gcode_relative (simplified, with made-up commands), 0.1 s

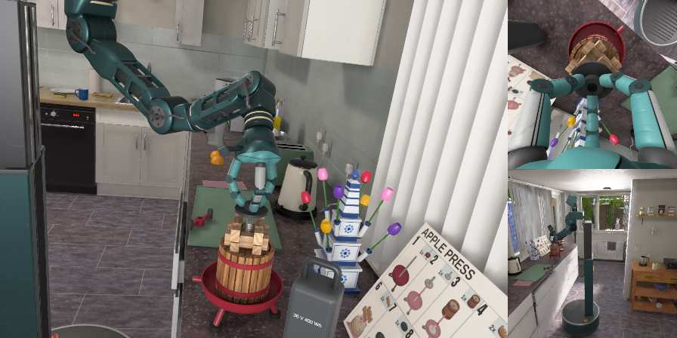R 432 -494 1123, 0 -7 -100, 10 99 -7, 26, tips 0 -21 151, 18 10 151, -19 11 151. Base. Camera 167 -1250 1452, 31 90 -30, 95 -29 12

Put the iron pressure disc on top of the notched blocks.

G91 G1 X0.2 Y0.0 Z-6.3 A0.0 B0.0 C0.0 S11.2
